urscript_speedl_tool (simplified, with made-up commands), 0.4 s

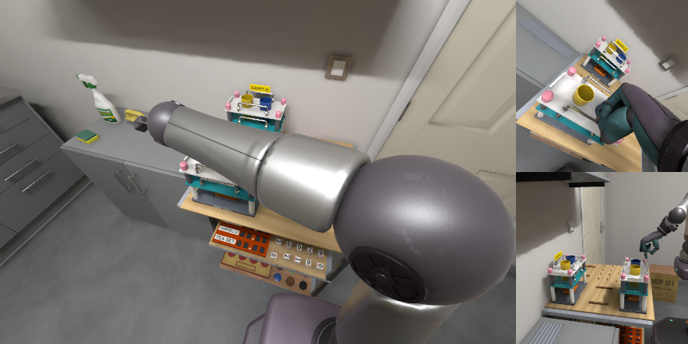R -130 412 418, 1 100 4, 27 -4 96, 0, tips 24 46 83, 17 50 125, 6 43 78, -10 40 71, -22 38 64. Base. Camera 1517, 0 75 66, 100 0 0

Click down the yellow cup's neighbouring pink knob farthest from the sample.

speedl(in_tool([0.036, 0.000, -0.017, -0.04, 0.01, 0.00]), a=5)
rq_move(255)
set_thumb([-0.002, -0.008, -0.005])
set_index([-0.001, -0.003, -0.001])
set_middle([0.000, 0.003, -0.004])
set_ring([0.000, 0.001, -0.011])
set_little([0.001, 0.000, -0.008])
set_base([0.000, 0.000, 0.000])
